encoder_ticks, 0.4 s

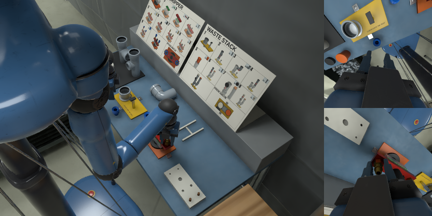R joints -7 -6 102 0 -96 153, 397 -177 109, 0 0 -100, -57 82 0, 34. L joints -8 -10 115 0 -105 -37, 368 173 161, 0 0 -100, -71 -71 0, 39. Torso joints 795. Base. Camera -120 -689 1204, 44 47 -77, 72 -69 0
1968,1981,3210,2048,951,3784,34,1953,1936,3359,2050,850,1633,39,795,0,0,2048

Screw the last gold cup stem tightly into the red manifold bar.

1967,1982,3209,2046,953,3164,34,1953,1936,3359,2050,850,1633,39,795,0,0,2048
